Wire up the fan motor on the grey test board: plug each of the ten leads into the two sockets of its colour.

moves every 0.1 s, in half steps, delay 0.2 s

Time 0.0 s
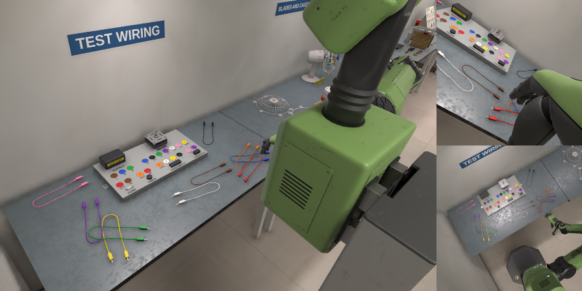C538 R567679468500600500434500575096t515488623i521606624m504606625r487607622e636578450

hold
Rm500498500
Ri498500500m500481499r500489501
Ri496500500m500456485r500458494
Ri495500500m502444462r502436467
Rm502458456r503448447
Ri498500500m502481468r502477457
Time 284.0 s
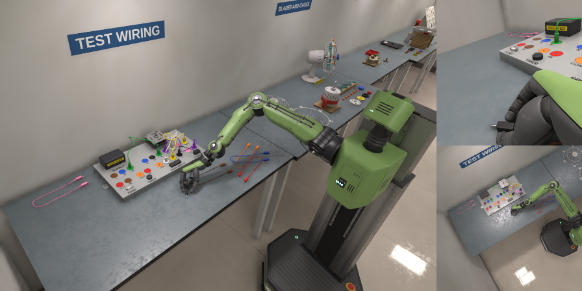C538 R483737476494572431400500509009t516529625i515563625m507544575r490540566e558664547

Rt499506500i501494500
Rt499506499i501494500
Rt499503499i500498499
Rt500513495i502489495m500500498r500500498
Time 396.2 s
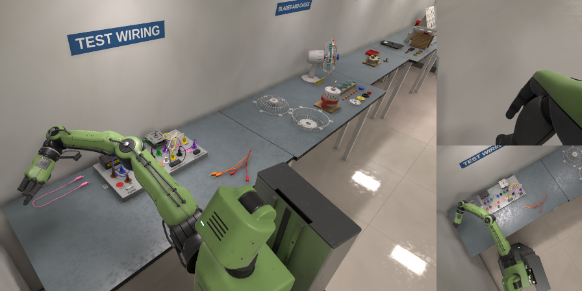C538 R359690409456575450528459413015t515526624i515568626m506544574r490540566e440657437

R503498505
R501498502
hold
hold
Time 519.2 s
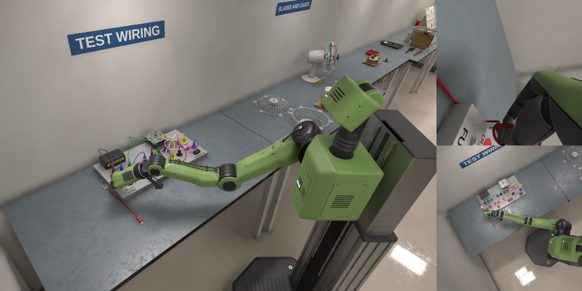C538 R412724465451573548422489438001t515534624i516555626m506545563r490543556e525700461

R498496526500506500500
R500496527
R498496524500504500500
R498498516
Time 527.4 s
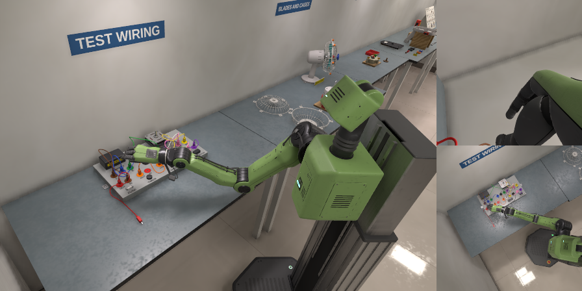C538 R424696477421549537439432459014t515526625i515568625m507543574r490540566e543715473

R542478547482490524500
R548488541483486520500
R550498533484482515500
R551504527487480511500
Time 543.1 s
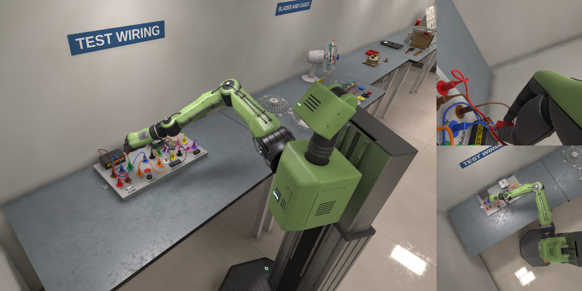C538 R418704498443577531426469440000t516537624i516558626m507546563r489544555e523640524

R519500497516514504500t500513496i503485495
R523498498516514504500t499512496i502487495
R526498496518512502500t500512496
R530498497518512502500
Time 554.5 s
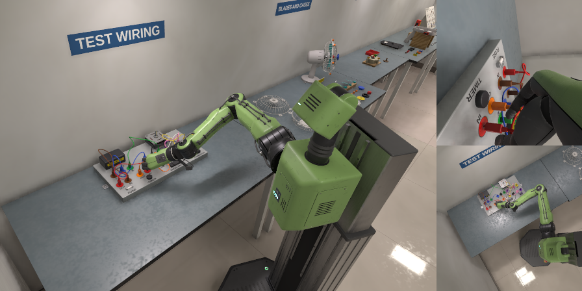C538 R439721495451566557422496438016t516525624i515568626m507544574r490540566e531656527

R513460481517500504500t500501500e488478497
R508464485516496504500e490488498
R504476493510498502500e498496500
R500492498504500501500
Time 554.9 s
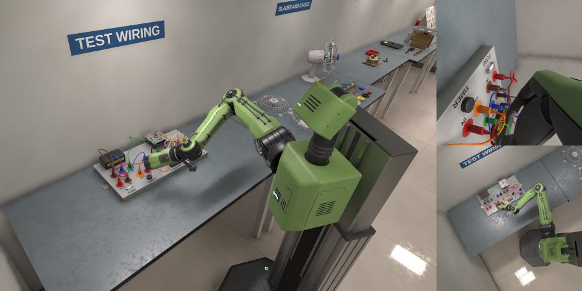C538 R443712490450557565421500439015t515525624i515568626m507544574r490540566e528651526

R500500500
hold
R500502500t500504500i500495500
R497512505492502500500
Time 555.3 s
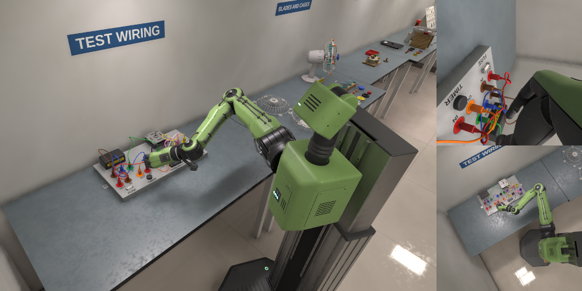C538 R443709490449554567421502438015t515526624i515568626m507544574r490540566e528650526

R491524512486504499500t500502500i500497499
R487532517483504496500t500511498i501489497m500500499r500500499
R485536521483502496500t500502499i500496499m500500501r499500500
R483534520486498497500t501510497i502489497m500500498r500500498
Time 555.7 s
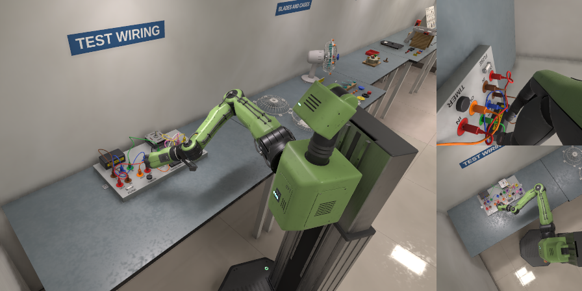C538 R442712491450557565421499439009t515529624i515563625m507544574r490540566e529652526

R483530520490496498500t499496501i499506501m500500501r500500501
R485522517494494499500i499506502
R488516514496496499500t499494502
R491512510496496499500
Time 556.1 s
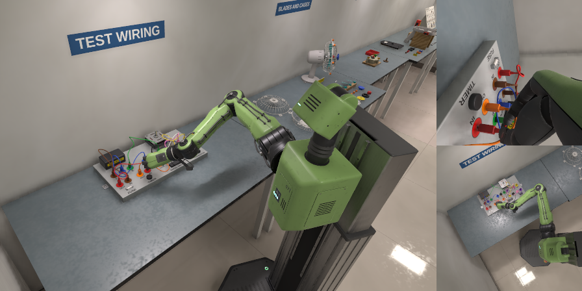C538 R439720495451565558421495439000t516536622i517555623m507544573r490540565e530654526

R494508507
R497504503
hold
hold
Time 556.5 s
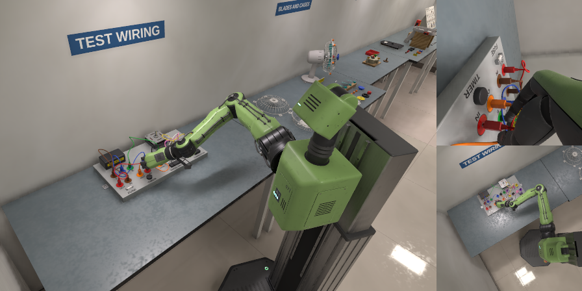C538 R437723498450567555423494437008t515531624i515563626m507544574r490540566e531656527

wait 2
Rt500505500i500494500
R500498500
Rt500505500i501493500
Rt500505500i501493500
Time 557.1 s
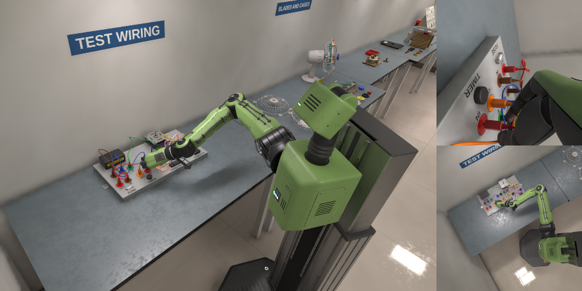C538 R437723498450567555423494437004t515532624i515560626m507544574r490540566e531656527

Rt500504500i501494500
Rt500505500
R500502500t501506498i502491497
R500504500t502517494i503480493m500500497r500500497
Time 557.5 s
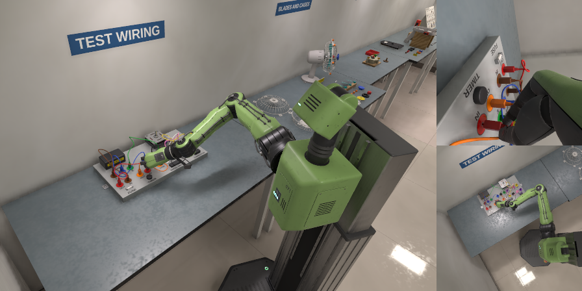C538 R437722498450567555422494437000t515536625i516555627m507544574r490540566e531656527

R500506502500498500500t503527488i505471486
R501512504t503528487i504468484m500500497r500500497
R500516506499498498500m500500497r500500497
R500516506499498498500m500500497r500500497
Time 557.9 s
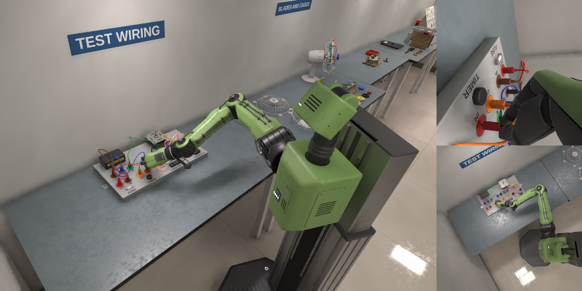C538 R437723498449567555423494436000t515537625i519552626m507544572r490540564e531657527

R500518508500498498500m500500497r500500497
R502518509500498498500i506471485m500500497r500500497
R502514509500500498500
R501514511m500500497r500501497
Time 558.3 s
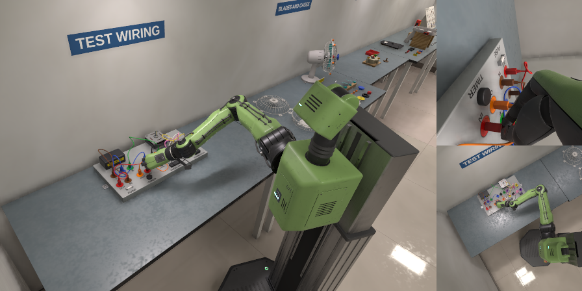C538 R437724497448567553424494435000t512538624i517552626m507544568r490540560e532659527

hold
Rm500500497
Rm500501498r500501499
hold
hold
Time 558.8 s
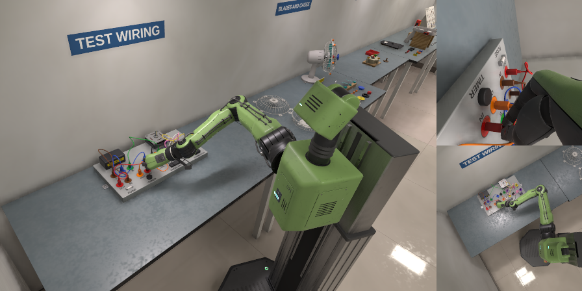C538 R437724497448567553425494435000t512538624i517552626m507544564r490541557e533659527

R501508504t506525489i505474487r500501500
R500502500t504511495i502490495m500499504r500499504
R500500500t503495499i499509499m500498508r500500507
Rt502489500i498516500m500500507r500499507
R500500500502500500500t502488501i498517500m500500503r500499506
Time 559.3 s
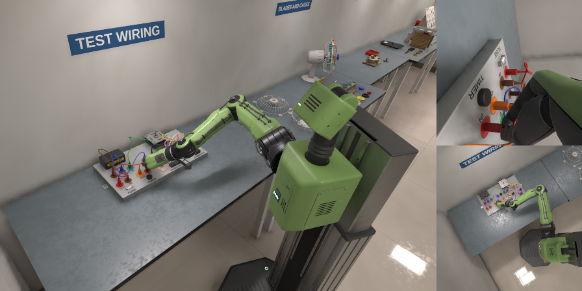C538 R437724497449567553424494435000t513537624i517552626m507544565r490542558e532658527

R500498498t502489501i499511500m500500502
R503492495502502500500t501496500i500503500m500500503
R509484488504504499500t500500501i500499500m500500502
R518476478506506500500t499501500m499500502
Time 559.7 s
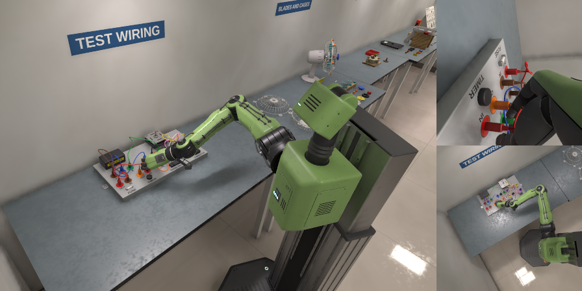C538 R437724497449567554424494435016t515525624i515569625m507543571r490540565e532659527

R521470472508508502500
R521464474512506503500e488482497
R518460476516502504500
R513460481517498504500
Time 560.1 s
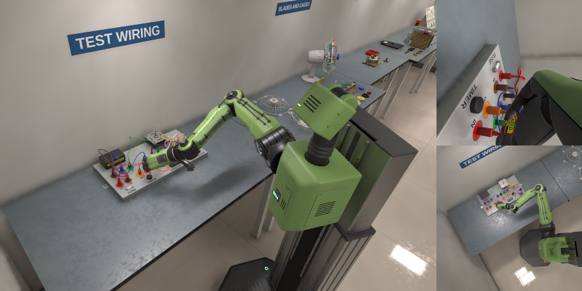C538 R441718493451564560421497438014t515526624i515568625m506543574r490540566e529653526

R510464486517496504500
R504478491
hold
R500500500502500500500
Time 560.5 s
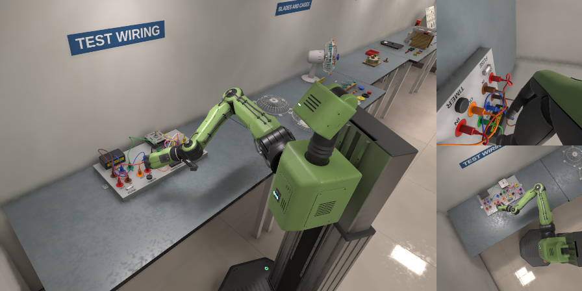C538 R443710489448554566422502437014t515526624i515568625m506543574r490540566e528650526

hold
R500500500500500500500
hold
hold
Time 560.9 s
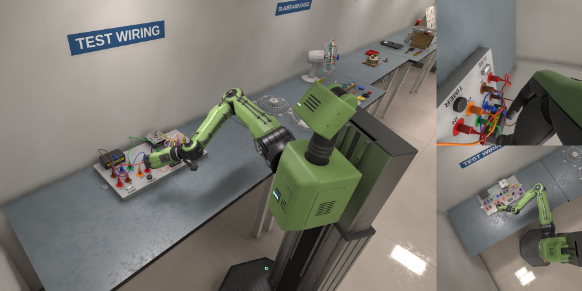C538 R443709489448554566422502437014t515526624i515568625m506543574r490540566e528651526

R496500499493502502500
R491500496486504507500
R485502492483506510500
R480502491481508512500
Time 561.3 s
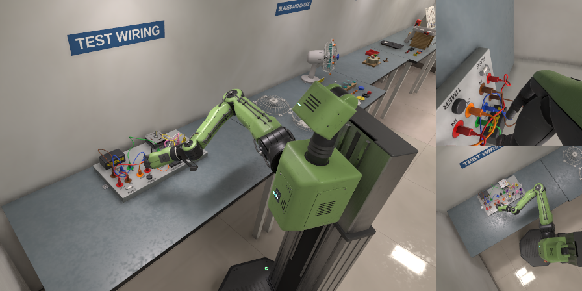C538 R443709489448555565422499438014t515526624i515568625m506543574r490540566e528652526

R474504487481512510500
R473508485484516508500
R475514484489518501500
R475518486493518494500
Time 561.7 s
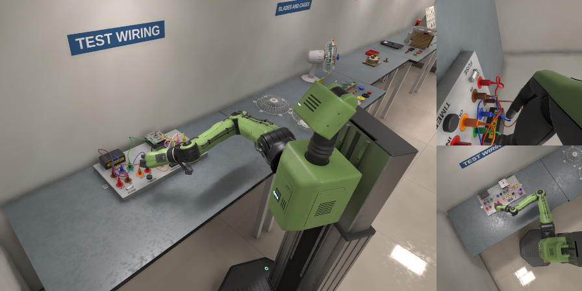C538 R438711486449560561418485446014t515526624i515568625m506543574r490540566e536675523

R478520488499516489500
R483518492501512486500
R487516495501510486500
R491512496501508488500
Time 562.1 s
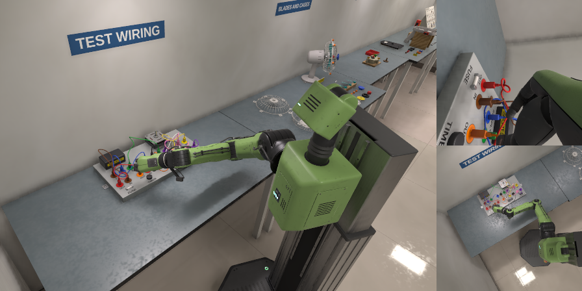C538 R434715483460565564411487457014t515526624i515568625m506543574r490540566e533701507

R495506497
R500502500500500498500
R502500500
hold
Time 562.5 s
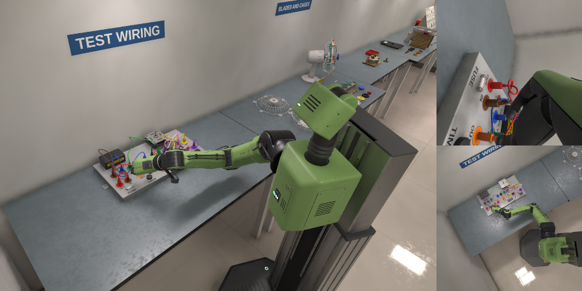C538 R432718483468568566408494461014t515526624i515568625m506543574r490540566e529707498

R498500501500502500500t500504500i500497500
R494502507499508496500t500504499
R492506515498514491500t501512497i501488497m500500498r500500498
R488516524498512491500t500502500i500498500m500501500r500500501
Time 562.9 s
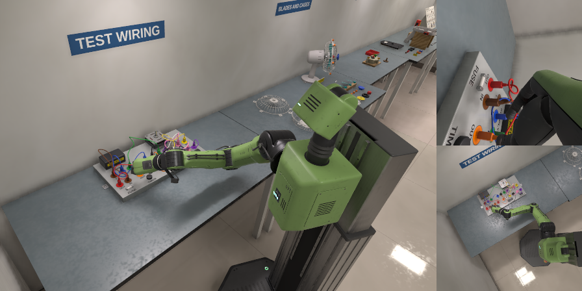C538 R432718483469568567408495462012t515527624i515567625m506543574r490540566e529707498

R486526532501508494500t501510498i501490497m500500499r500500499
R491524529t499496502i499503502m500500502r500500501
R495518521500502500500t501504499i501495499m500500501
R497510512t499494502i499505502r500500501
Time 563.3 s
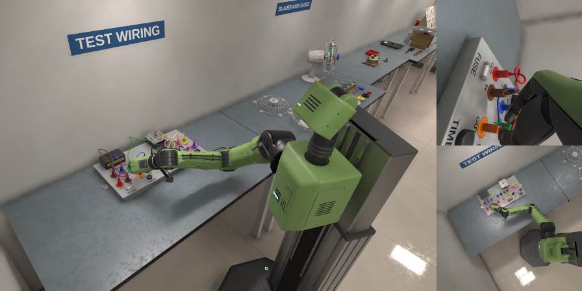C538 R430722489478570568405500470000t515536623i516558624m506543573r490540565e526707495

Rt500496501
Ri499505501
hold
Rt500505500i500495500
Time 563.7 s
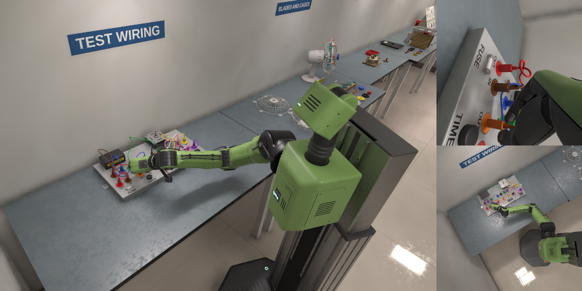C538 R429724491478570569405500470006t515531624i515562625m506543574r490540566e526707496

R500496498499498506500t500506500i500495500
R502496499496498509500t500506500i501495500
R502498500t500505500i501494500
R500498500500500502500t500505500
Rt500505500i500500499
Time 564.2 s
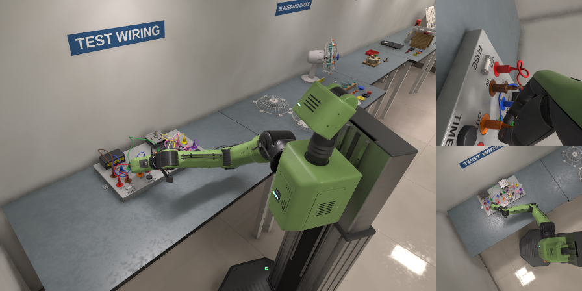C538 R429723491475570567405496469000t515536625i516558626m506543574r490540566e528706498

Rt500502499i500496499
R500502500t501512495i502487495m500500499r500500499
R500506500t502521491i504476491m500500497r500500497
R501510502500498500500t504528487i506471486
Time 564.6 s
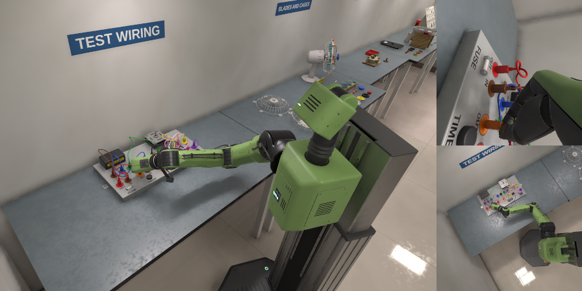C538 R429723491475570567405495469000t515538625i516557626m506543574r490540566e528706499

R503514503m500500497r500500497
R505518505m500500497r500500497
R502520507t505526488m500500497
R502524509501500496500t503517492i504480490m500500497r500500497
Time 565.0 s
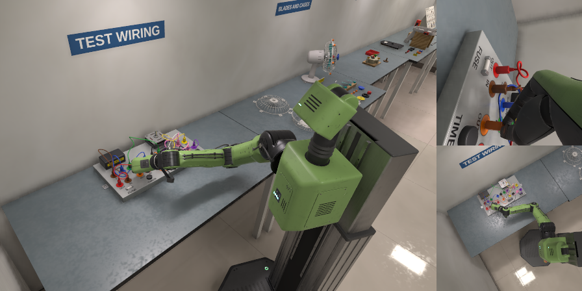C538 R429724490473569567405494468000t513540624i516554626m506543571r490540563e529705499

R501526511t502512496i503485494m500500497r500500497
R501528511t502506498i502490496r500501498
R503528513t501503499i501493498m500501500r500501500
Rm500500502r500501502
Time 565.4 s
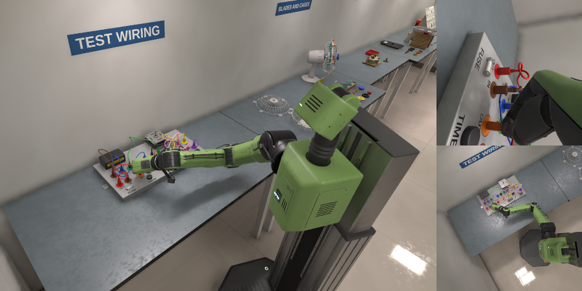C538 R430724490472569567406494467000t515543623i517553625m506544567r490540559e529705500

R501526513m500500503r500500503
hold
hold
R500514506499502498500t501501500i501495498m500500501r500500501
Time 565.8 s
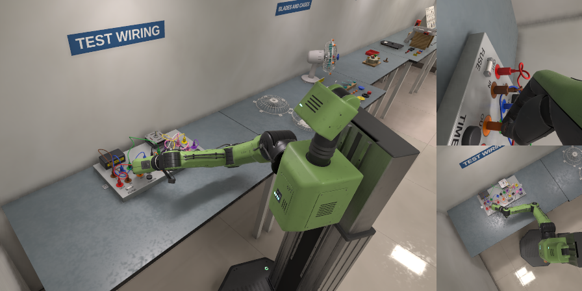C538 R430724490472569566406493466000t515543623i516554626m506544568r490541560e530705500

R501502502500500500500t501490501i500506500m500500502r500499502
R501500502t500478501i499518500m500500502r500499504
Rt500475501i499522500m500500502r500499504
R500500498t500481500i499520499m500500502
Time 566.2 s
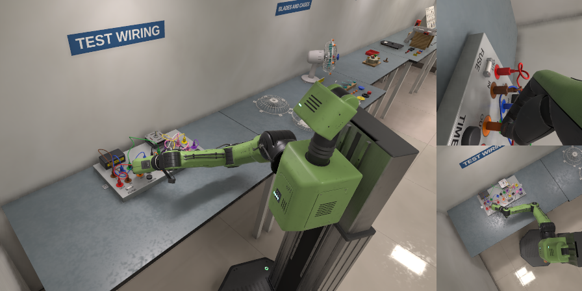C538 R430724490471569566406493466000t515541623i516555626m506544570r490541562e530705500

R501496494t500491500i499509499m500500502
R504484483t500498500m500500502
R512466470500498502500m500500502
R518444459502490509500
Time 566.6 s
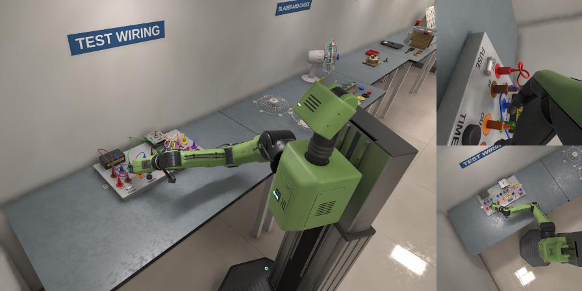C538 R430724490472569566406494467029t515517624i515577625m506544573r490540566e530705500

R523430456502484515500
R523434456496488517500
R522444454485494517500
R527446441471500518500
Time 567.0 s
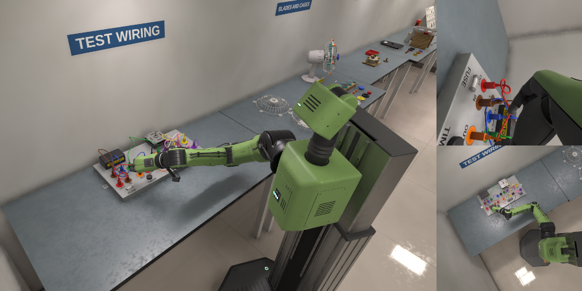C538 R433712482463566565409488460028t515517624i515578625m506544574r490540566e530704501

R534446428461504517500
R536460431457504514500
R531476440460502511500
R524488452468500506500
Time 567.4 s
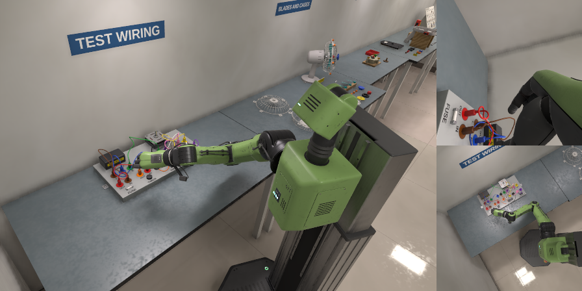C538 R439700468453572551412468464028t515517624i515578625m506544574r490540566e529705501

R517496465476500504500
R509498480487500501500
hold
R498500500498500500500
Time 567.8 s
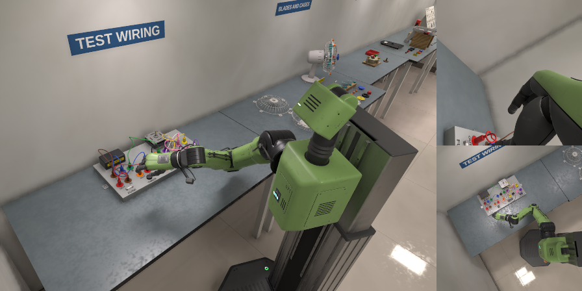C538 R445697457448579532415455474028t515517624i515578625m506544574r490540566e530709496

hold
R500502500500500500500
hold
hold
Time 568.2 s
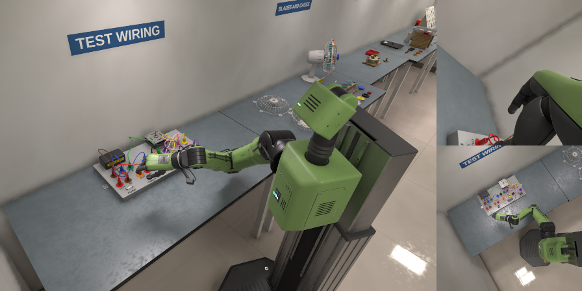C538 R445697456448580530414454476028t515517624i515578625m506544574r490540566e530709495

hold
hold
hold
hold
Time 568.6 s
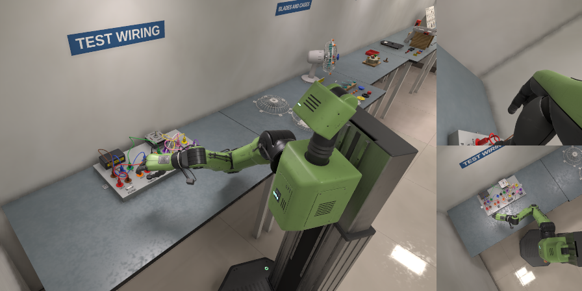C538 R445697456449580530414454476028t515517624i515578625m506544574r490540566e530709495

hold
hold
hold
hold
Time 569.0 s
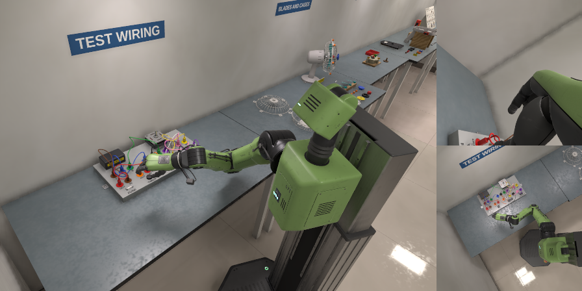C538 R445697456449580530414454476028t515517624i515578625m506544574r490540566e530709495

done
